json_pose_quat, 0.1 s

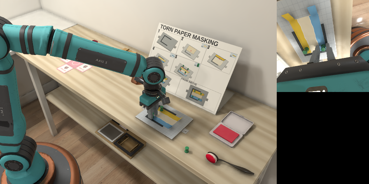R 575 -364 29, 0 0 -100, -99 -14 0, 21. Camera 37 -980 808, 47 62 -63, 78 -63 -4
{"arm": {"position": [0.575, -0.364, 0.029], "rotation": [0.001, -0.754, 0.657, 0.001], "gripper": 0.021}}

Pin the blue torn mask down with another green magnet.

{"arm": {"position": [0.579, -0.327, 0.053], "rotation": [0.001, -0.755, 0.656, 0.001], "gripper": 0.038}}
